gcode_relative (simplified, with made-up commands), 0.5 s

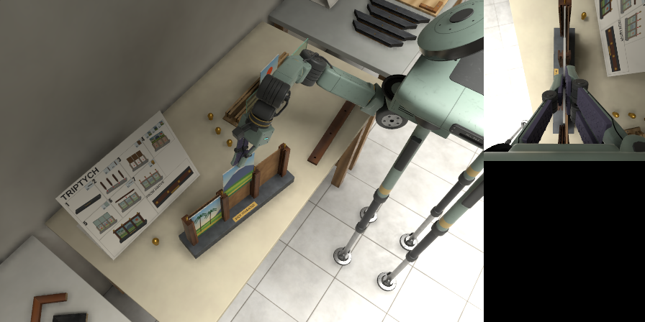R 478 566 320, 10 44 -89, 98 -22 1, 2. Base. Camera 89 1081 1360, 31 -42 -85, -80 -59 0

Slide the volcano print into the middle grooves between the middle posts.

G91 G1 X0.2 Y0.3 Z-77.7 A0.0 B0.0 C0.0 S0.0
